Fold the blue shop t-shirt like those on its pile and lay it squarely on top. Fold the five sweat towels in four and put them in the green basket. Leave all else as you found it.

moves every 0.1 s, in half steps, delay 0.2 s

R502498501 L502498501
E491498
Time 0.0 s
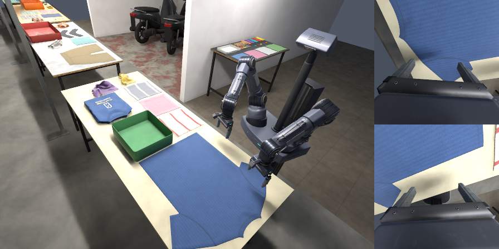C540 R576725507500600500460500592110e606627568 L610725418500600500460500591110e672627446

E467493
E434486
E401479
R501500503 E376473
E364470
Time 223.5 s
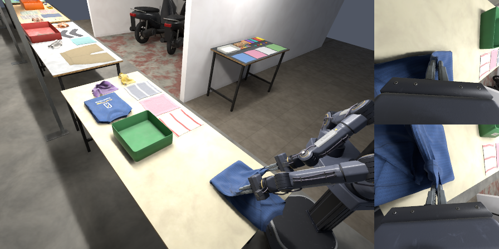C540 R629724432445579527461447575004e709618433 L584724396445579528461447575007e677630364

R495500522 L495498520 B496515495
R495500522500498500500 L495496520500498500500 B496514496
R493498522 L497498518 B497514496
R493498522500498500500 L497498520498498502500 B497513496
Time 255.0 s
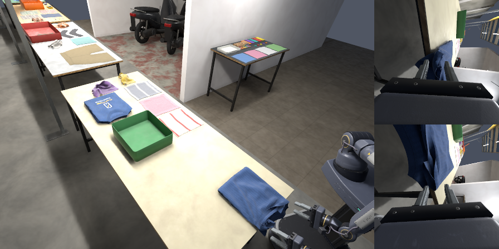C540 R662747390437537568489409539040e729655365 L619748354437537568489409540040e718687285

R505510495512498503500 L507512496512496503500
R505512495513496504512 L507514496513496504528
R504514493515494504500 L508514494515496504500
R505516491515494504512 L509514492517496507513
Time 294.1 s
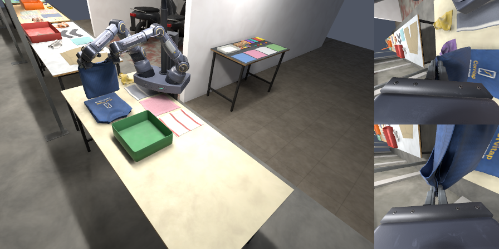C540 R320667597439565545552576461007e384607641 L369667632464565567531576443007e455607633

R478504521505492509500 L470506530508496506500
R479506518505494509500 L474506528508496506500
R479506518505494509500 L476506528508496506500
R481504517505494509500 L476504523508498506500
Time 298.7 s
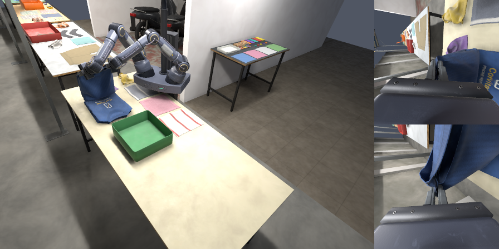C540 R314685599426551543544586474007e384612635 L359685638454551573527586457007e447616628

R517522483497498499500 L517524483
R519524481497498499500 L519524483497500499500
R519524481499500498500 L519524483
R519524481499500498500 L519524481497498499500
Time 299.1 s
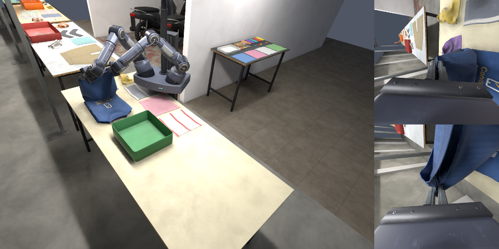C540 R317690596426553542546585474007e385615631 L363691634455553572528585456007e447617626

R519524481 L520526480
R519524483497500499500 L521526482497500499500
R520526480 L520526480
R519526481499500498500 L519524481497500499500e495510491
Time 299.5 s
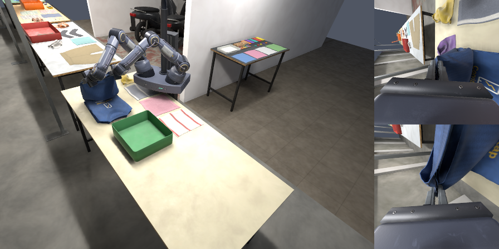C540 R320695592427554542546584473007e386619627 L366695631455554571529584455007e447618623

R520526480499498496500 L520528480e495510491
R519526481 L519526483497500499500
R521526480 L521526480
R520526480499500498500 L520526480497500499500
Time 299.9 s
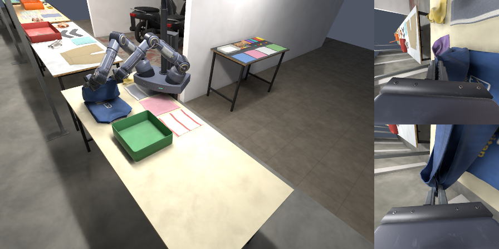C540 R324702587428556541549583472007e387623624 L370702626455556570530583453007e446620621

R519524481 L520526480
R519526481497500499500 L521528482497498499500
R519526481497500499500 L519526483
R519526481499500496500 L519526481497500499500
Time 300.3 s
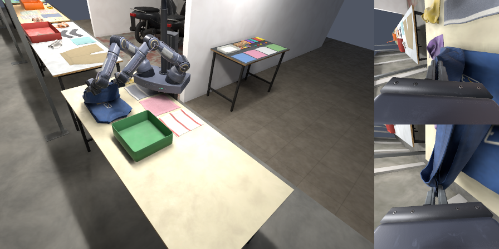C540 R328708582429557541549582472007e388627620 L374708621455557569531582452007e446622618

R519526481 L519526481
R519524481499498498500 L519526481497500499500
R519524483497498499500 L519524483
R517522483497500499500 L519524483499498498500
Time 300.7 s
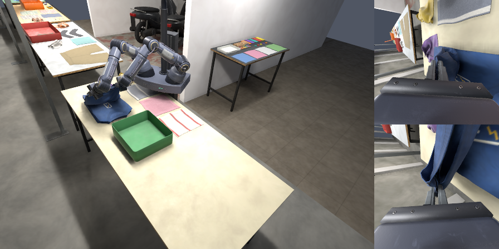C540 R332714578430559541551581471007e389633616 L378714617456559568532581451007e446625615

R517524483499500498500 L519524483499498498500
R517524481499500498500 L519524481497500499500
R517522483 L517522483497500499500
R517522483497500499500 L516522486497500499500
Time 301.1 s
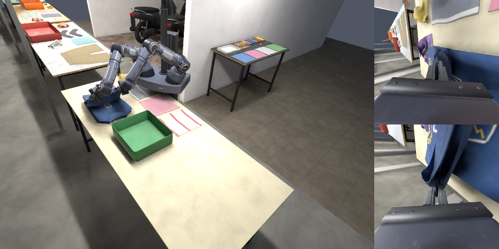C540 R335720574431560540552580470007e390638613 L381720613456560567533580450007e446627612

R516520484 L516522486
R516522484499500498500 L516522484497500499500
R516520484499498498500 L516520484
R516520486499498498500 L516520486497500499500
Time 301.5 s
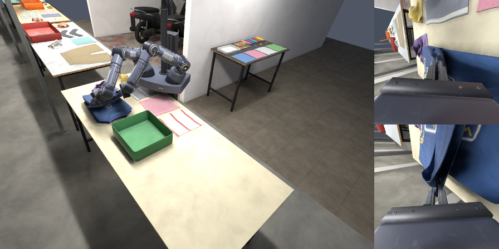C540 R339725570432561540553579469007e391643611 L384725609456561566534579449007e446630609

R514518486497500499500 L516520486
R512518487497500499500 L514518486499498498500e494516494
R512516487 L512518487
R513516489499500498500 L511516490497500499500
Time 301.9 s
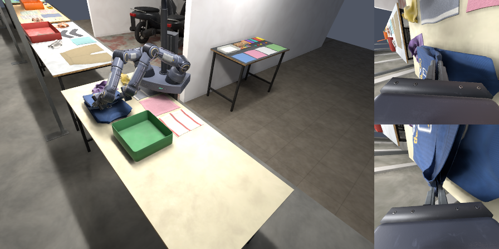C540 R341729567432562539554578469007e392648609 L387729606457563565535578448007e446633607

R513516489 L513516489
R511516490499500498500 L513514489
R511514490 L513514489499500498500
R509510490499498498500 L510512492
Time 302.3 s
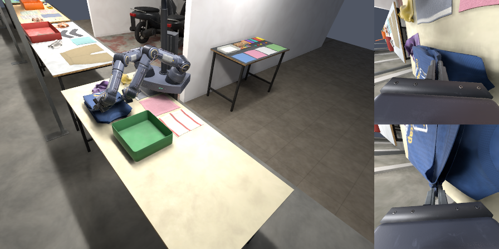C540 R344733564433564539555577468007e393653607 L390733603457564564536577447007e446635605

R507506495 L507508495
hold
hold
hold
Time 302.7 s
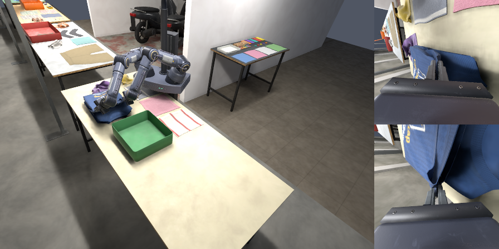C540 R345735562434564538556577468007e393656606 L391735601457564564536577447007e446637604

hold
hold
R500498500 L502500499
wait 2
R501498502
hold
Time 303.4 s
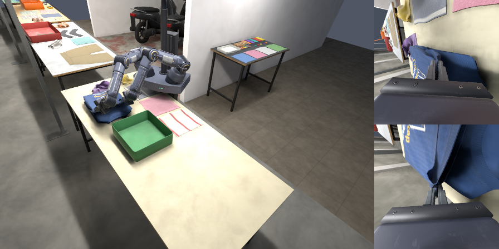C540 R345735562434564538556577468007e393657606 L391736601457564564536577447007e446637604

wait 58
R499498504 L499498504
R496498508 L496498508 B501502501
R492498513500502500500 L494498513 B503504502
R490498519 L491498516 B505506503
R485498522 L488498519498502501500 B506507504
R482496527 L485498524 B506509505
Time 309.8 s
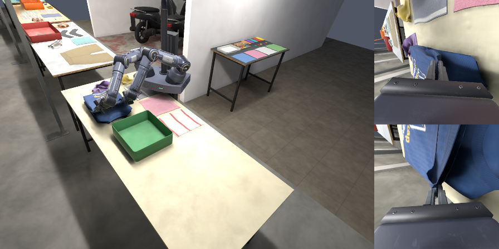C540 R345735562434564538556576468007e393656606 L391736601457564564536577447007e446637603

R479496532500502500500 L483498529500502500500 B507510505
R477498533 L481498530500502500500 B508511505
R472500537500504500500 L477498533500504500500 B509512506
R473498539 L477498533 B509512507
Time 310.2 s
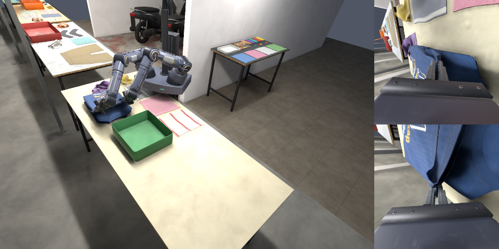C540 R345735562434564538556576468007e394651603 L391736601457564563536576447007e448637602

R475496540500502500500 L478498535500502500500 B509512507
R473496540500502500500 L476498537500502500500 B510513507
R472498538e492486507 L477500534500502500500 B510513507
R474498537501504502500e492490507 L478500532500504500500 B509513507
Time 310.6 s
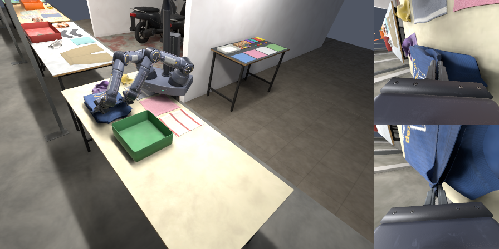C540 R345735562434565538556576468007e396646598 L391736601457564563536576447007e450637600

R477498534 L480498529 B508512506
R477496534 L480496531 B508511505
R481496528500502500500 L485498525500502500500 B507509505
R483498526 L486500523 B507508505
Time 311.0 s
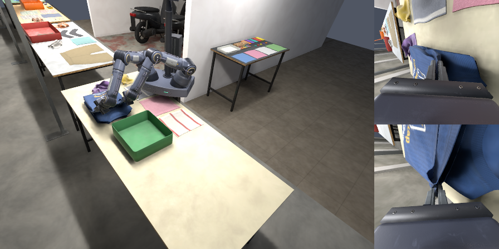C540 R345736562434564539555577468007e399643594 L391736601458564564536576447007e453637598

R487500520 L489498520 B505507504
R490498515 L492498515 B504505503
R495496512 L496498509 B502503502
hold
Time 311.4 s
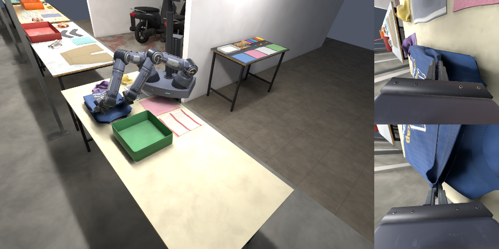C540 R345736562434564538556577468007e400640591 L391736601458565564536576447007e455638596

R501498502
hold
L502498501
hold
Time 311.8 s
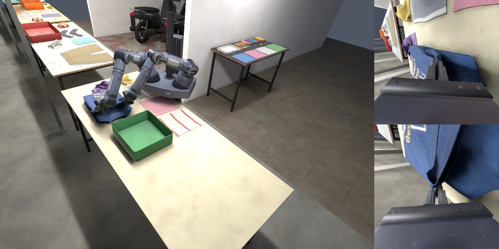C540 R345735562433564538556577468007e401639590 L391736601457565563537576447007e455638596

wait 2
R508502498 L508502498
R512506492 L511504495501500502500
R514508490501502502500 L512508492
R510508491 L512510492502498501500
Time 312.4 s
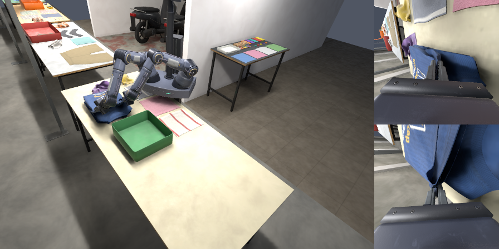C540 R345736562433564538556577468007e401640590 L391736601457564563537576447007e455638596

R510510491501502502500 L512510490502498501500
R512510491 L512510491502498501500
R514512490501500502500 L514512490502498501500
R514512490501500504500 L514514490502498501500
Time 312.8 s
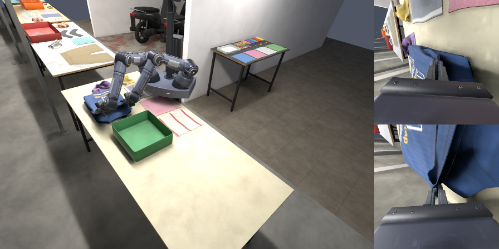C540 R347738560433563540554578468007e402643588 L393738599456563564536578448007e456639593

R513512488501502504500 L514514490
R511512489 L514514490502498501500
R511512489502502501500 L514514490503498503500
R514512490503502503500 L516512489503498503500
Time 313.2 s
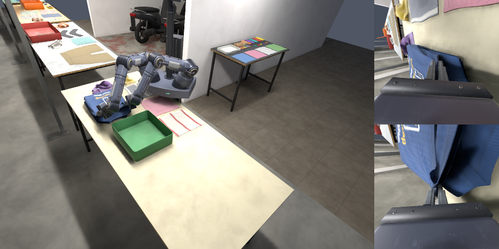C540 R350741557432561541552579468007e404648586 L396741596454561564536579450007e457642590

R513512488501500504500 L515510488503498503500
R513510488501498504500 L516508489502496501500
R511508489504500505500 L514508490502496501500
R512506490 L512508490503498503500
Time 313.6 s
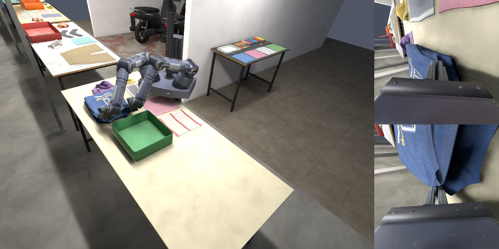C540 R352744554432559543550581469007e405654584 L399744593452559565535581453007e459645587

R510506491501500504500 L512508490503498503500
R508504492 L511506493502498501500
R507504496501498502500 L508506498502498499500
hold
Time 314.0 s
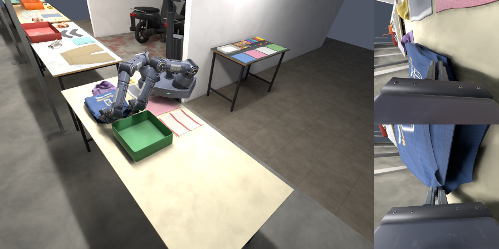C540 R354746552430556544547583470007e407659583 L401746591449556565534583455007e461647583

hold
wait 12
R501500502499500498505 L502500501498500499506
R499498502499500498510 L503498503499500498511
R499496502 L501496504499500498500
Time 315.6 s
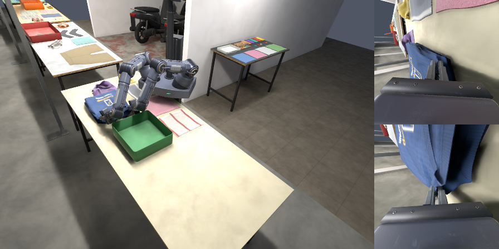C540 R355746552429555544547583471007e408660582 L401746591448555566533584456007e462648582

R499498502500500500510 L501498504499500498513
R499498502 L501498504
R499498502499500498507 L501500504498500499506
R497496505 L501498504
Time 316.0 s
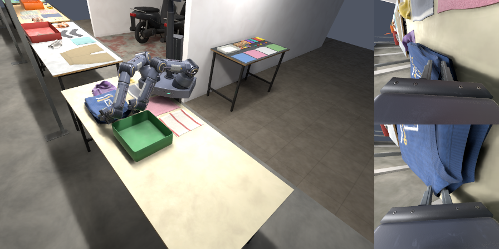C540 R354745552429555544547583471021e408660583 L401745591448555566534584457022e462647583

R499500502498500499507 L501500504499500498507
R499498504 L501498504499500498500
R499500502
L501502504
